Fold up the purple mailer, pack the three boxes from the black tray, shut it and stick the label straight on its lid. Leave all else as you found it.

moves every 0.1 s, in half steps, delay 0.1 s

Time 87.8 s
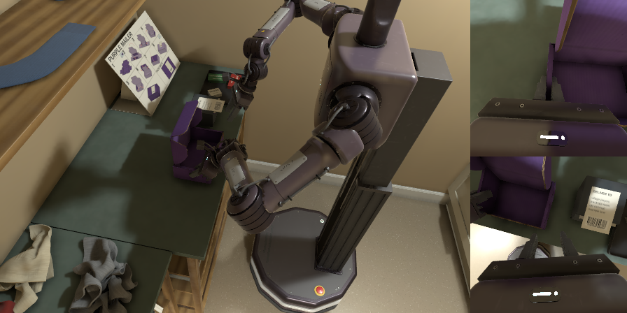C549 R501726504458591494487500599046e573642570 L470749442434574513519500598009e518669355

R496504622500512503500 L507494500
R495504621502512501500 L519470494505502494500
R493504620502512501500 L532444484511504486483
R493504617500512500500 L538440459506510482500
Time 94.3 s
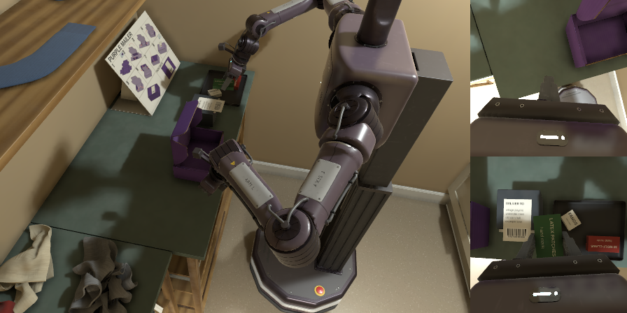C549 R496728547456590503506500600053e591638574 L484730411464591522552500586000e536651327

R517498378501500498500
R514496381
R514498381500502500500
R511500378e401520466
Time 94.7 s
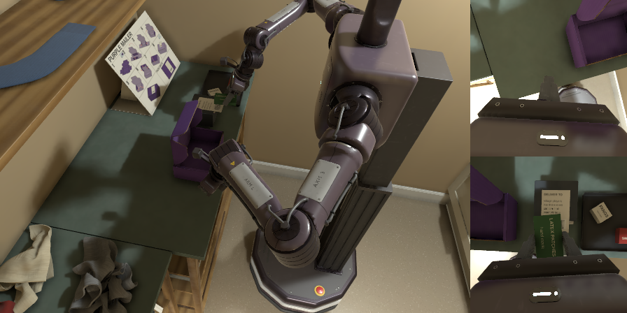C549 R499727517456590503507500600053e575642571 L484730411464591522552500586000e535651327

R504500378500502500500e386520449
R491506381498506499500e378524429
R480514383500508497500e377530413
R467520388501508498500e388532399
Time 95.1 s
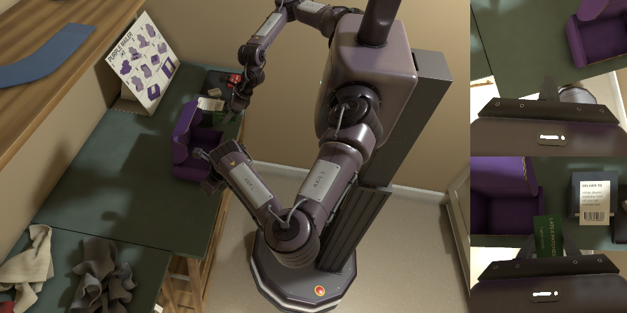C549 R497729491457590505510500599053e549647556 L484730411464591522552500586000e535651327

R456522392500510500500e404528391
R450524393498512499500
R453524402498510499500
R473514440498506499500
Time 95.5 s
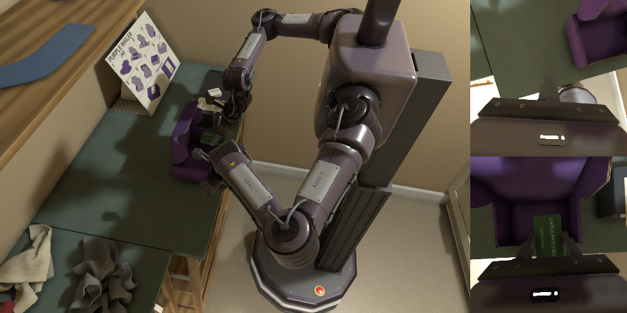C549 R486735468459591508518499598053e531654532 L484730411464591522552500586000e536651327

hold
R502498504499500502500
hold
R498500503
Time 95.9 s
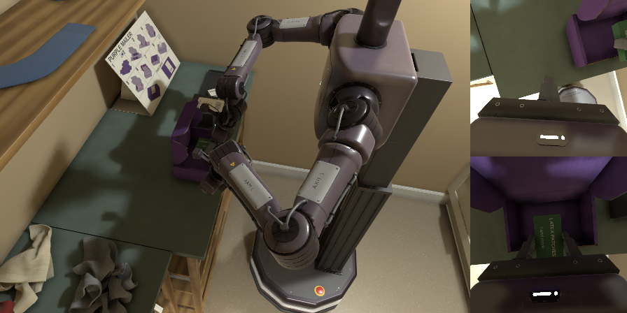C549 R485736466459591508519500598053e531654530 L484730411464591522552500586000e535651327

R474508508
R452520514500498500500
R462542514e501508496
R484562508e503518492
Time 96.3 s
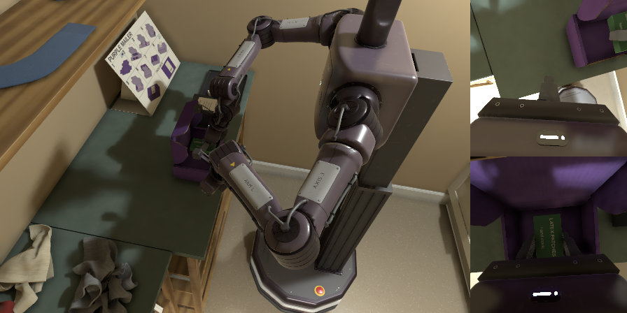C549 R477741468459591508519499598053e531655529 L484730411464591522552500586000e536651327

R498568503e506528489
R504562501e506526489
R504546501e503518490
R503530502499500502512
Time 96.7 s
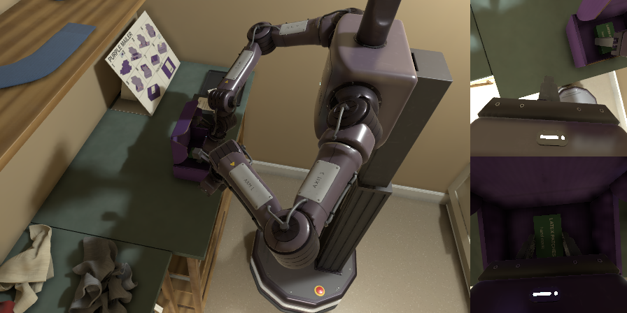C549 R476754468459591508519500598053e532660527 L484730411464591522552500586000e536651327

R503514502
hold
hold
hold
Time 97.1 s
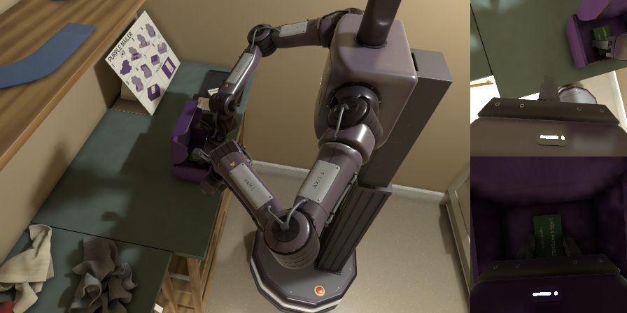C549 R477756468458591508519500598065e532661527 L484730411464591522552500586000e536651327

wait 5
R502500504
hold
hold
hold
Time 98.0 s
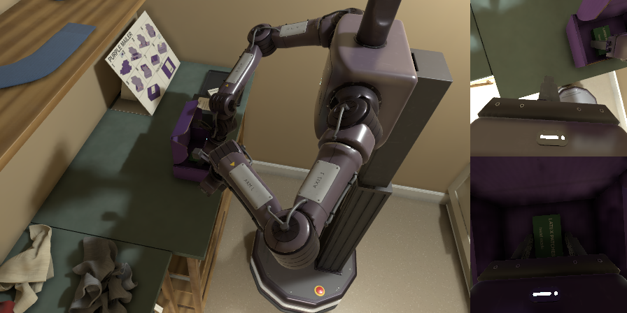C549 R477756468458591508519500598065e532661527 L484730411464591522552500586000e536651327

R504454501
R509412502e494466515
R527402508e496460522
R550414517500500500540
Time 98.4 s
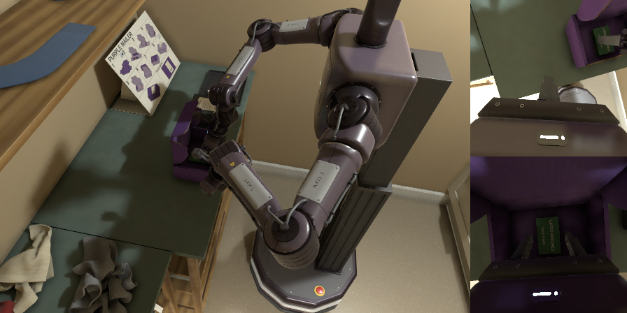C549 R479742469458591508518500598065e532655531 L484730411464591522552500586000e536651327

R565432544500496500540
R569452574502494501540
R565466596502492501540
R558472606502492501530e583468602
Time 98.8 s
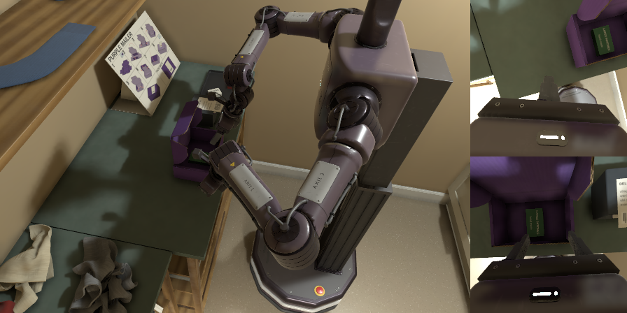C549 R493731482457590506514500599094e542650548 L484730411464591522552500586000e536651327

R550480610500494500500e600466597
R545486611500496500500e615472586
R537490615e625472576
R533494617e628474559
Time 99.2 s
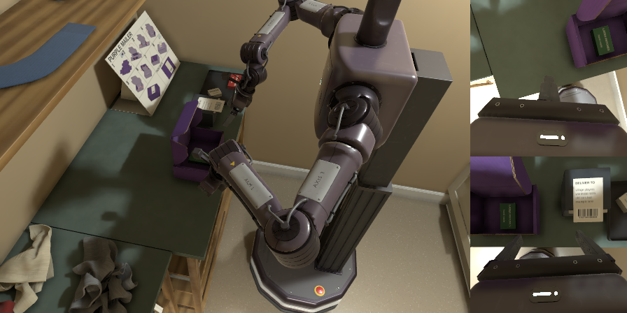C549 R502728507457590505511500599110e567643568 L484730411464591522552500586000e536651327

R527498618e624476541
R524500618500502500500e615476526
R524502618502504501500e604476515
R525504616
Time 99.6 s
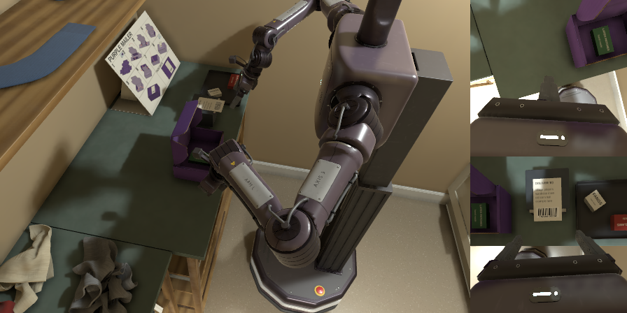C549 R508728533457590506512500599110e593638574 L484730411464591522552500586000e536651327

R523508617500502500500
R520514617500504500500
R518520616
R517526615500502500500
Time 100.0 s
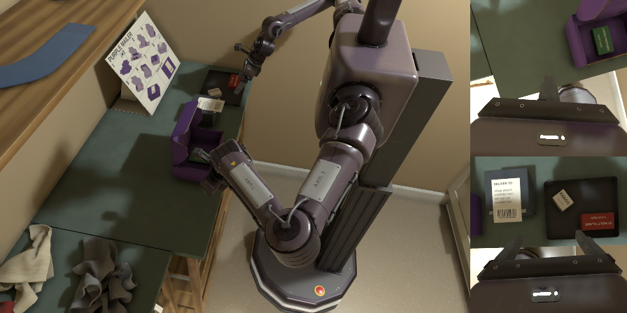C549 R512731559457590506514500599110e607635573 L484730411464591522552500586000e535651327

R515530614500502497500
R513530612
R513532612500504500500
R515528604
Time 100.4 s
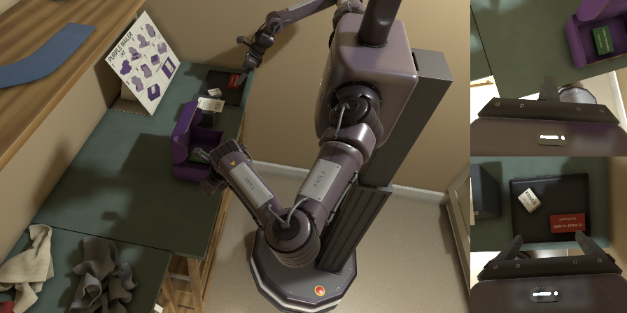C549 R515738584458591506516500599110e608635573 L484730412464591522552500586000e535651327

R510516563
hold
R501498498
hold
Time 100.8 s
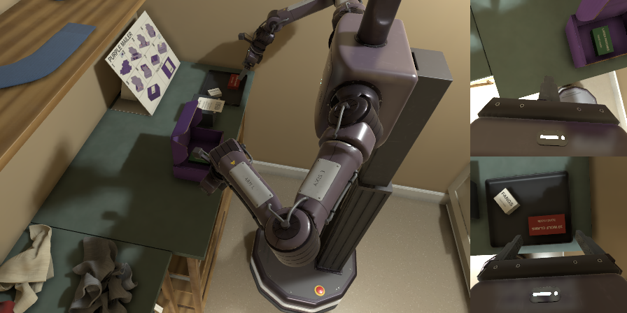C549 R516741593458590507516500599110e607635573 L484730412464591522552500586000e536651327

R500502497
R491522498
R481544498501502498500
R480546497
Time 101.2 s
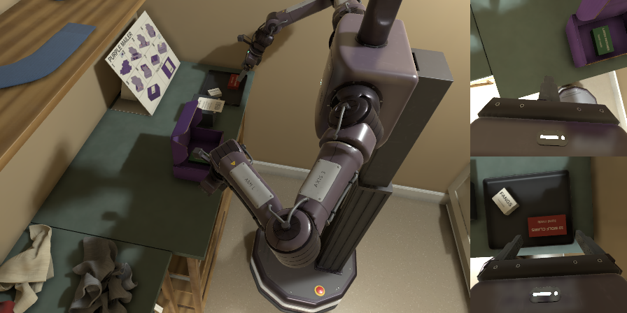C549 R514746593458591507517500599110e602637574 L485730411464591522552500586000e535651327

R484536498
R487526500
R491520498
R491518498e473506500
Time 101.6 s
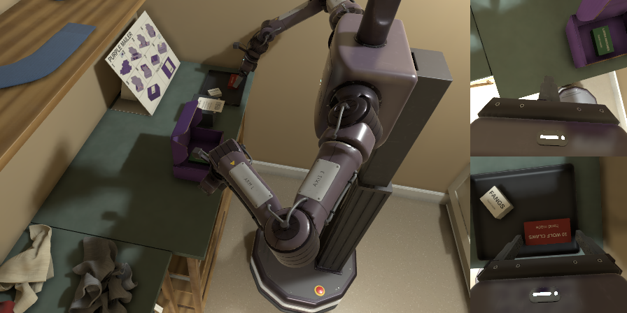C549 R511753593459591508517500598110e596641574 L484730412464591522552500586000e535651327

R493518500
R493508500
R503502500500500500500
hold
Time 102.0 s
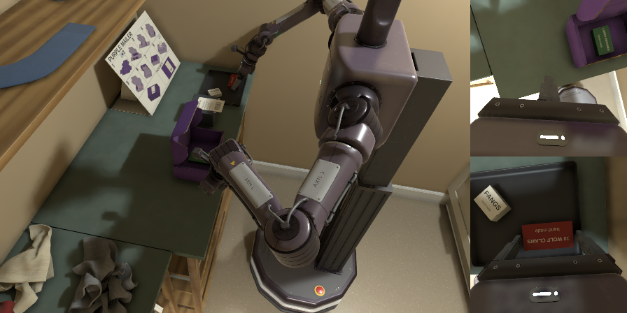C549 R509756593459591507517500598110e593642574 L484730412464591522552500586000e535651327

R502498497500500500484
hold
hold
hold
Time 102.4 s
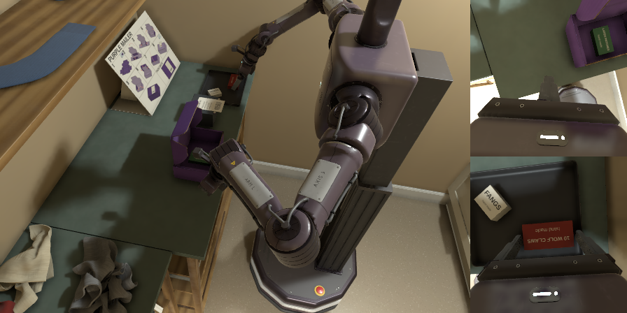C549 R509756593459591507517500598108e593642574 L484730411464591522552500586000e535651327

hold
hold
hold
R503498500500500500492
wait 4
R502498497
R501498496
hold
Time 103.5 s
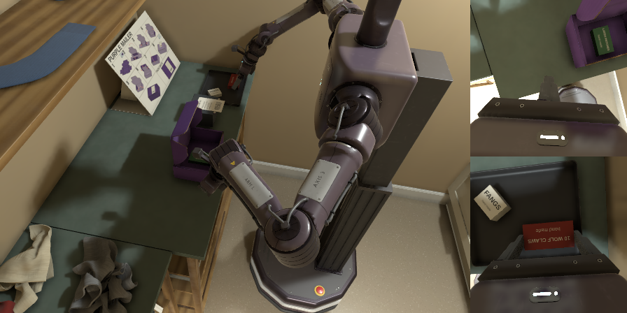C549 R509756593459591507517500598099e593642574 L484730412464591522552500586000e535651327

hold
R505456496
R506414492
R506402472
R503414442502498501500
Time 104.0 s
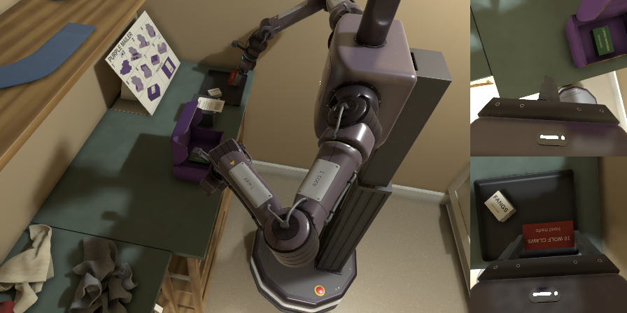C549 R510744592459591507518500598099e601637574 L484730412464591522552500586000e535651327

R496436412
R492458387499498502500
R492470377499496502500
R492474377
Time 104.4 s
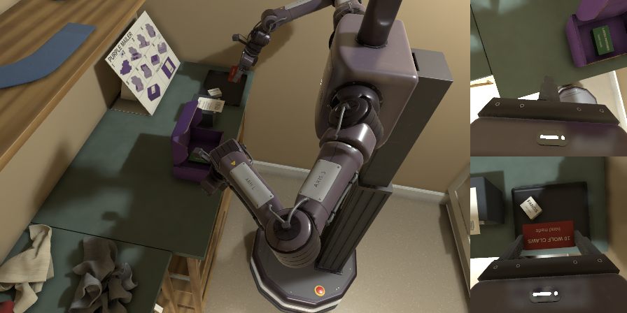C549 R509732571458590507516500599099e605635574 L484730411464591522552500586000e535651327

R491476376
R490480373499496502500
R487486373e434512501
R486492375500496500500e414512498
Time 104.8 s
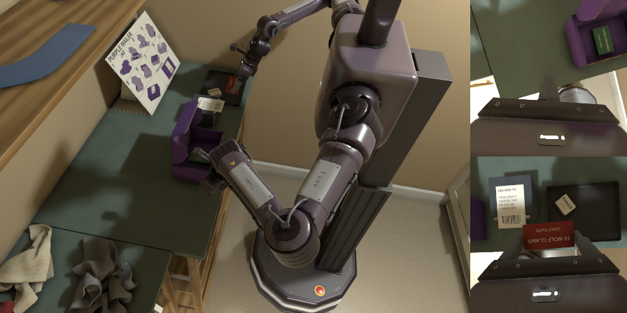C549 R507728544457590506514500599099e596637574 L484730411464591522552500586000e535651327

R486494375
R487496373500496500500
R485498374
R481500376e368524449
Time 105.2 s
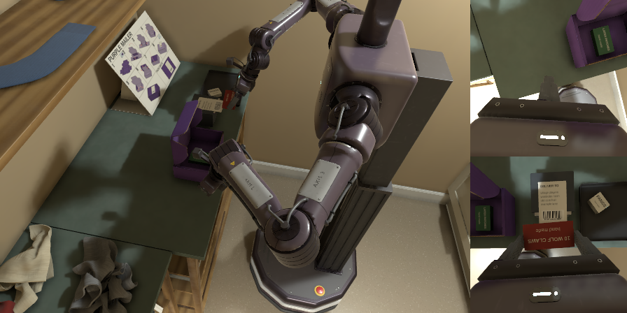C549 R503727516457590505511500599099e573642570 L484730411464591522552500586000e535651327

R474506378e365524429
R467512380500502500500e370524413
R460520383500506497500
R452522387500508497500
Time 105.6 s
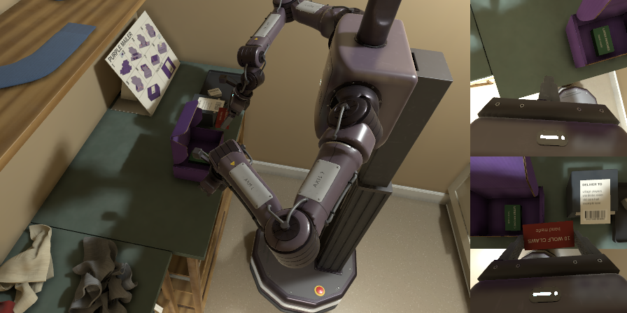C549 R496729490457590506512500599099e544648552 L484730411464591522552500586000e535651327

R448526389498508499500
R451524398500508500500
R472514437500504500500
R493502480e488498479
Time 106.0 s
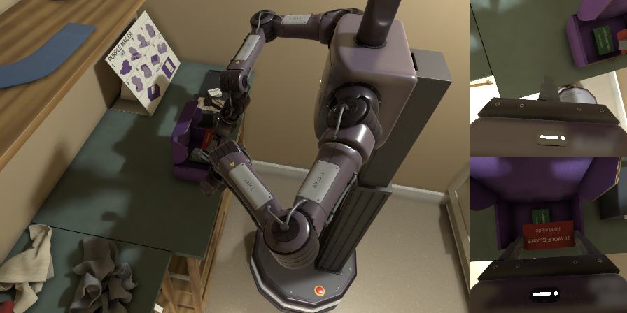C549 R485735467459591509519499598099e531654530 L484730411464591522552500586000e536651327

hold
hold
hold
hold
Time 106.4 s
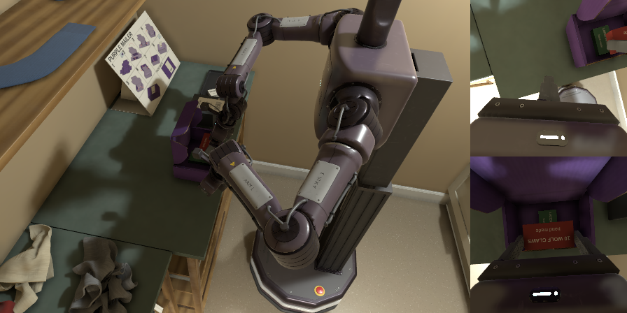C549 R485735467459591508518500598099e531653531 L484730411464591522552500586000e535651327

hold
R502498501
hold
hold
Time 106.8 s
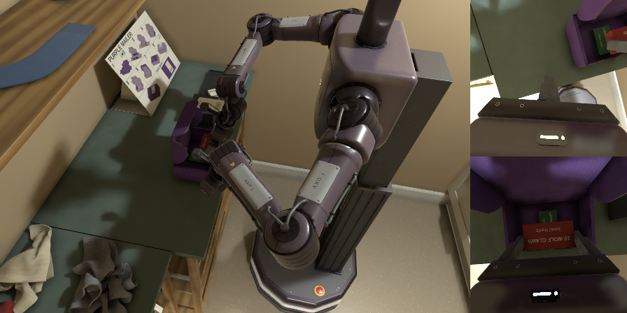C549 R484735466459591508518499598099e531653531 L484730411464591522552500586000e536651327

R472514507
R447534510
R461556508
R486570505
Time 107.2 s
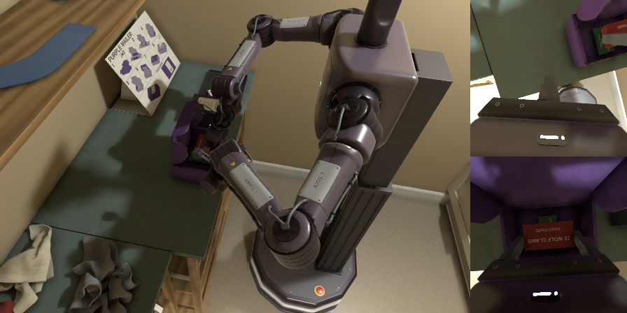C549 R477741468459591508519499598099e531656529 L484730411464591522552500586000e536651327

R500558503e504522491
R504536501499500502511e500510493
R504516501
hold
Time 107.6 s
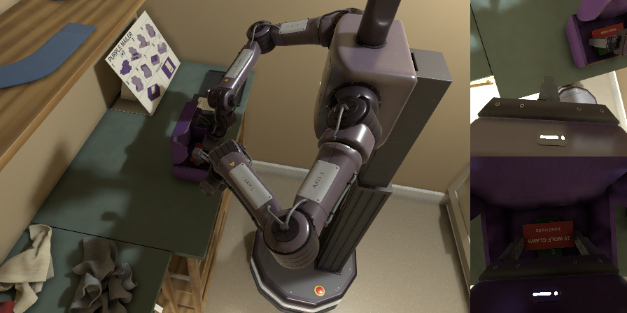C549 R476752468459591508519500598099e531659527 L484730411464591522552500586000e536651327

L502498501
hold
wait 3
R504498501
hold
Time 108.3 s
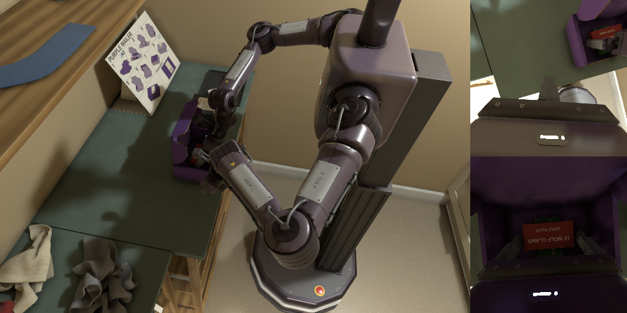C549 R476752468459591508519500598110e531659528 L484730411464591522552500586000e536651327

hold
hold
R506454502
R516412505500500500460
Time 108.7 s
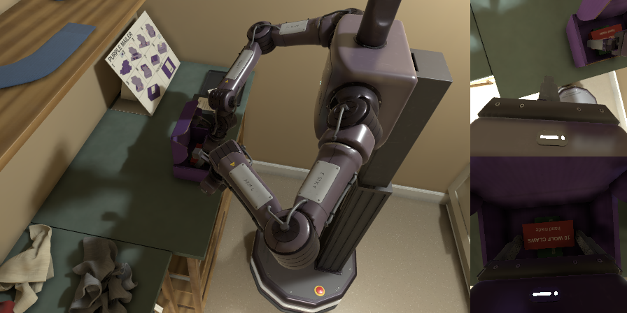C549 R477748468459591508519500598110e531658529 L484730411464591522552500586000e536651327

R546410519500498500460e506462539
R573430539500494500460
R576450569500486503500
R565464596500480503500
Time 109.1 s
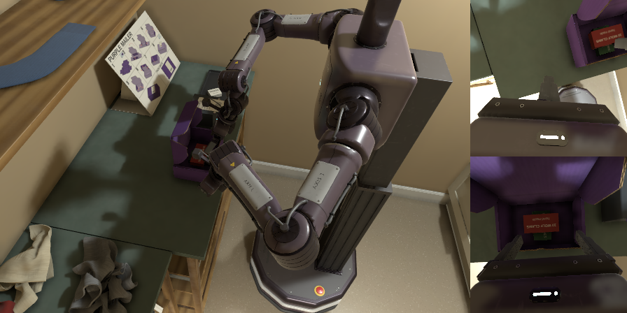C549 R489733476457590506513500599102e537651542 L484730411464591522552500586000e536651327

R555472611500478500460e601464615
R545478616500478500472e620458607
R533484617502478501500
R521490618500478500500
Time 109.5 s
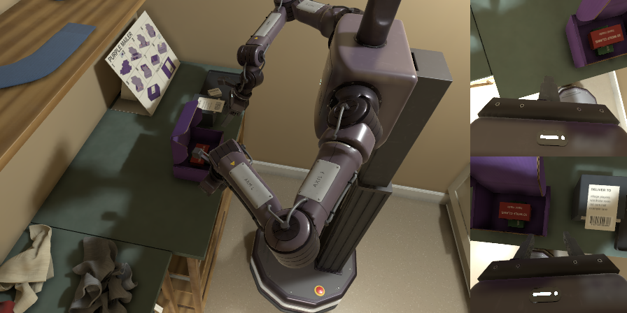C549 R499728501457590499496500600059e563643566 L484730411464591522552500586000e536651327

R509494622500480500500
R499498624499480502500
R495502624499480502500
R495502624502482501500
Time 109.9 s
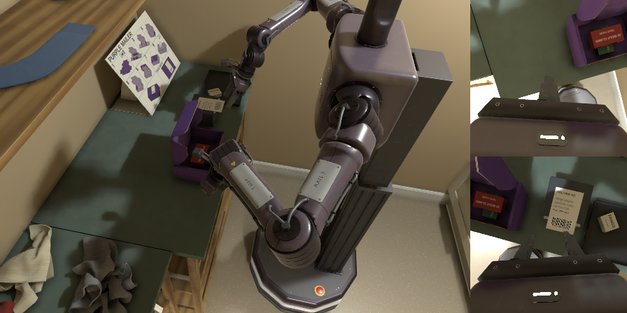C549 R499728528457590491481501598059e588639574 L484730411464591522552500586000e536651327

R495506621500482503500
R493514620499482504500
R491528616497482510500
R487540610496482515500
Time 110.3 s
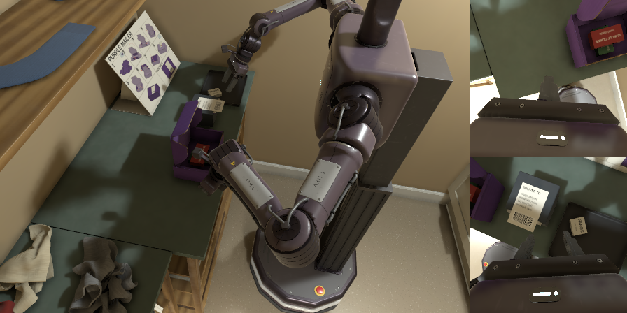C549 R497731554455588484468500595059e596637574 L484730411464591522552500586000e536651327

R487554608494484518500
R487556595493486520500e470516497
R492534557495490514500
R497508518
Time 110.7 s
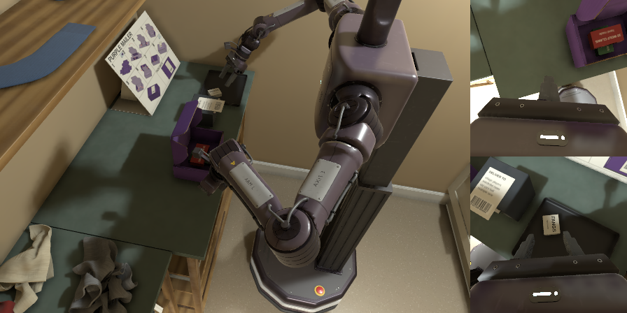C549 R495742574448582476458500591059e593640574 L484730412464591522552500586000e536651327

hold
hold
hold
hold
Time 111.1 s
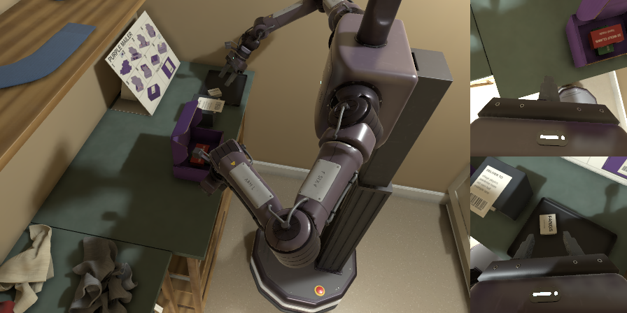C549 R495742574447581475458500591059e592640574 L485730411464591522552500586000e536651327

R498500496
hold
R499498494
hold
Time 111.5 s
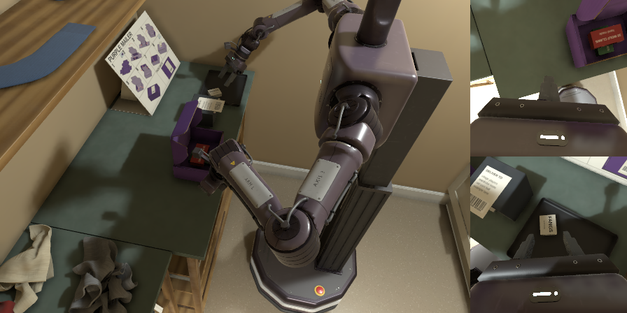C549 R494742574447581475458500591059e592640574 L484730412464591522552500586000e536651327

hold
hold
R486520492500502500500
R471542486
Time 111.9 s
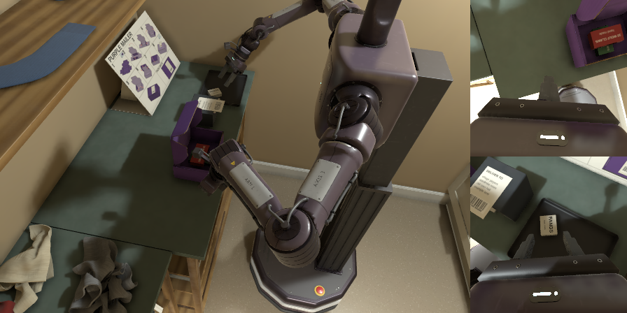C549 R493744573447581475458500591059e590641573 L485730411464591522552500586000e536651327

R470548483
R475538486
R480532487
R481530488
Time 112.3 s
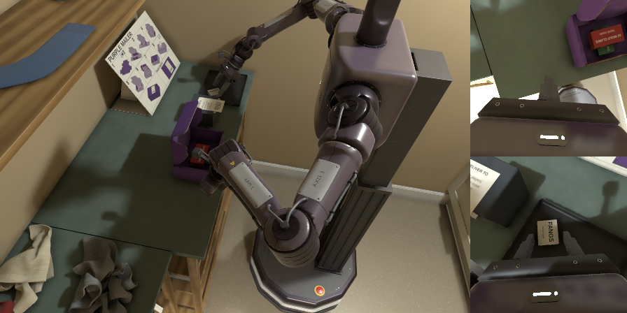C549 R487753570447581475458501591059e581647571 L484730412464591522552500586000e536651327

R489516492
R498504496
hold
R501498498502500501480
hold
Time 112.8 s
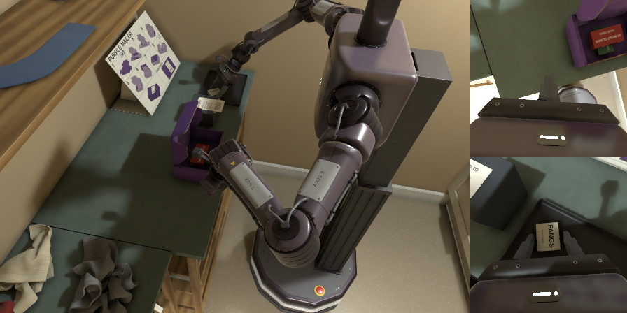C549 R485756569447581475458500591059e579649570 L484730411464591522552500586000e536651327

hold
hold
hold
hold
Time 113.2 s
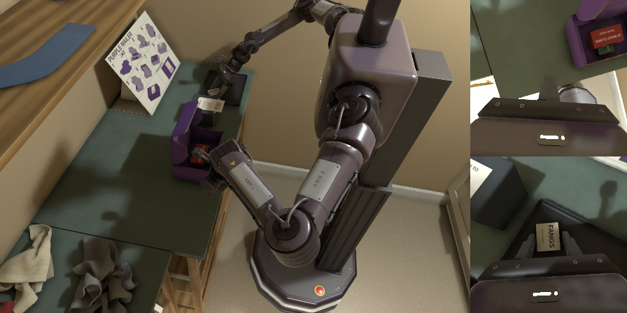C549 R485756569446581476458500591044e579649570 L484730411464591522552500586000e536651327

hold
hold
R501496498500500500493
hold
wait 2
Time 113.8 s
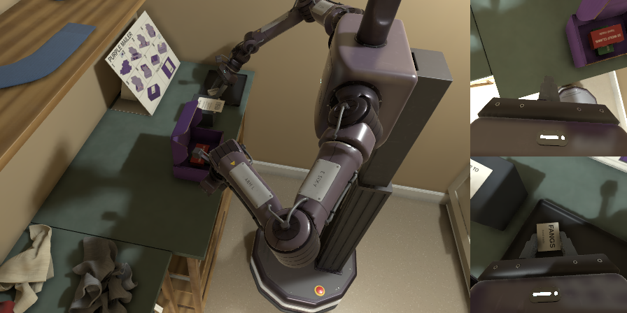C549 R485756569446581476458500591043e579649570 L484730411464591522552500586000e536651327

hold
hold
R503498500
hold
R503496500
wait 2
R506458499
R510418500
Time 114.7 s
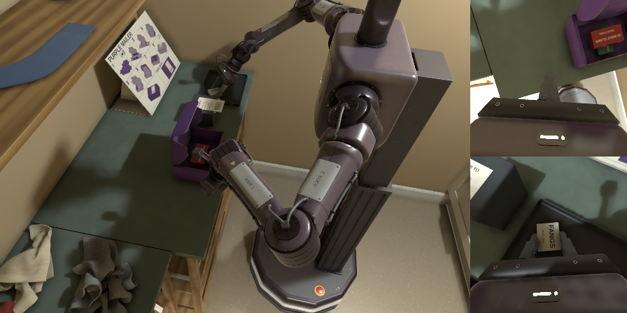C549 R485752570446581476459500591043e581647571 L484730412464591522552500586000e536651327

R515404486502502494500
R518410463503506490500
R520424430505512484500e520468507
R523442402508516479500
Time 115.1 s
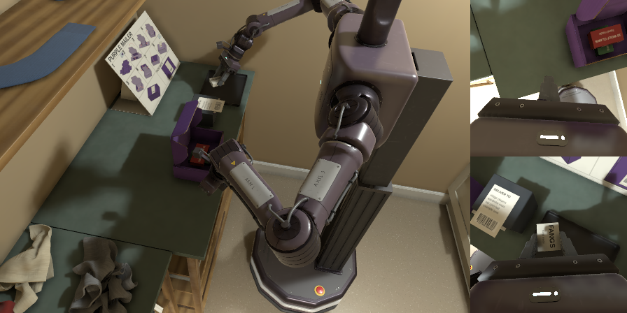C549 R489734562451585480463500593043e590639574 L485730412464591522552500586000e536651327

R522462387508516483500
R523476382504516488500
R524488381500518493500
R523494380500518497500
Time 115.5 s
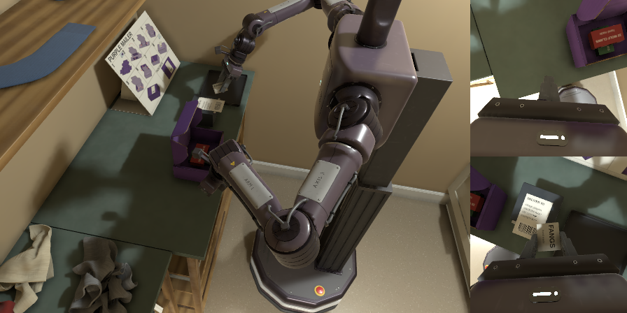C549 R493728537458590490476500597043e587638574 L484730411464591522552500586000e536651327

R523498380500518500500
R523498380500518500500e429510485
R520500380499518502500e414510475
R511502381500518503500
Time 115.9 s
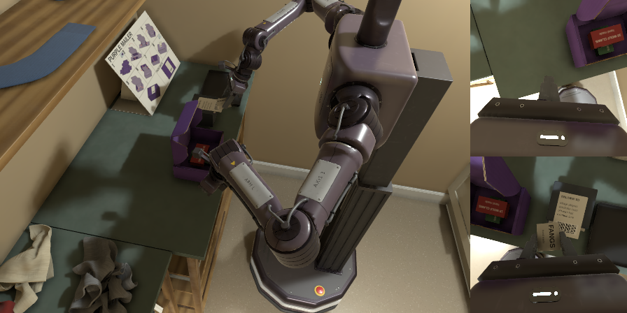C549 R498727511456590496490500599043e573640570 L484730411464591522552500586000e535651327

R499508382501520506500
R485512384500520507500
R469518387499520512500e385542404
R459524392501522516500e394544388
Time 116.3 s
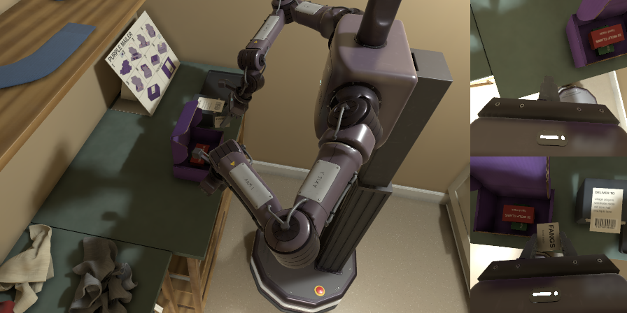C549 R494730486451587503505499600043e547648554 L484730411464591522552500586000e535651327

R452526394502522517500
R453524402501518516500e445566386
R473514440499512512500e479552434
hold
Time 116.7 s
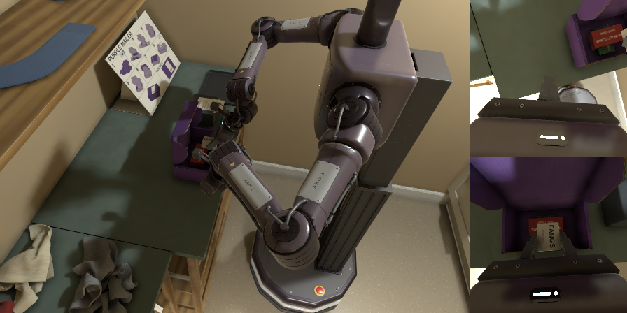C549 R484736466443581511518499598043e534660532 L484730411464591522552500586000e536651327

hold
hold
R502498501
hold
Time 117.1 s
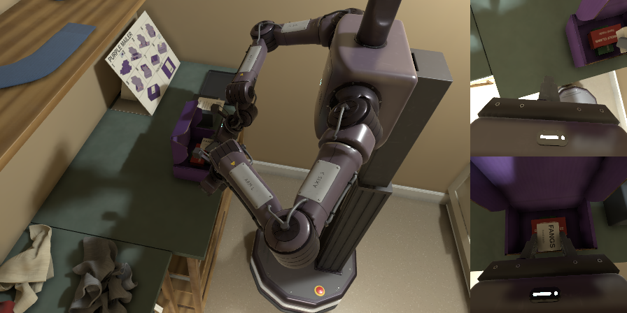C549 R484735467442581511518500598043e534661532 L484730411464591522552500586000e535651327

hold
R502500501
hold
hold
